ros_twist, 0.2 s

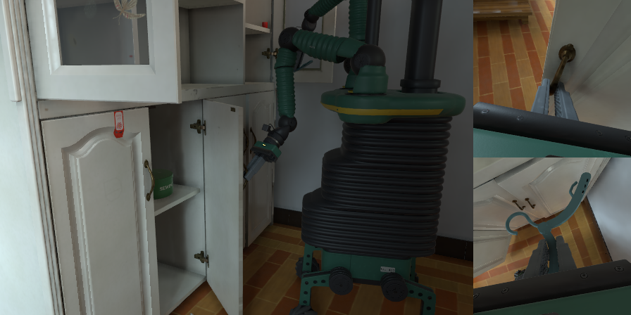R 341 -468 1045, 27 -8 -96, -40 -91 -4, 17. L 456 236 657, 50 53 -68, 73 -68 0, 11. Base. Camera 207 1498 1031, 22 -95 -23, -98 -22 0

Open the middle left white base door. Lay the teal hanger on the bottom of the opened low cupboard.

right_twist: {linear: {x: -0.081, y: 0.167, z: 0.026}, angular: {x: 0.21, y: 0.45, z: -0.34}}
right_gripper: {position: 0.000}
left_twist: {linear: {x: -0.155, y: -0.157, z: 0.000}, angular: {x: 0.02, y: -0.02, z: 0.61}}
left_gripper: {position: 0.000}
cmd_vel: {linear: {x: 0.000, y: 0.000}, angular: {z: 0.00}}
